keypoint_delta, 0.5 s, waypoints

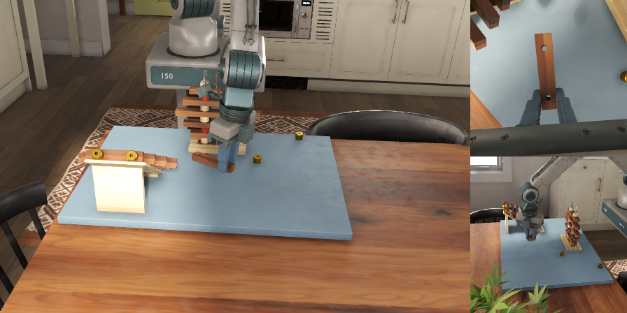R -3 555 979, -12 99 8, 54 0 84, 21. Camera 1402, 1 48 88, 100 -3 0

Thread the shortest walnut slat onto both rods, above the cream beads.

R508411590513500510480500478
